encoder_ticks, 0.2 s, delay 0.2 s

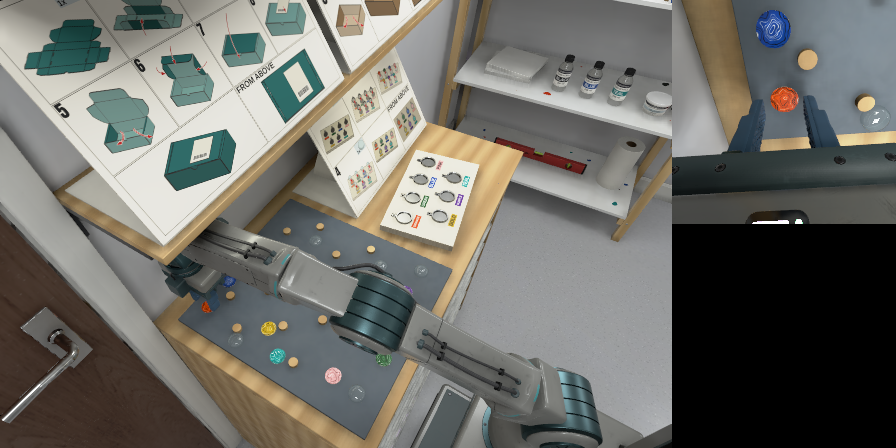R joints -24 50 -25 46 19 87 94, 699 168 38, 0 1 -100, -100 -4 0, 37. Torso joints 335. Base. Camera 219 368 763, 38 -53 -76, -83 -56 -4
1771,2615,1762,2574,2269,3037,3116,37,335,0,0,2048

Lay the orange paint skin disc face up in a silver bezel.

1767,2619,1763,2601,2270,3012,3118,37,335,0,0,2048
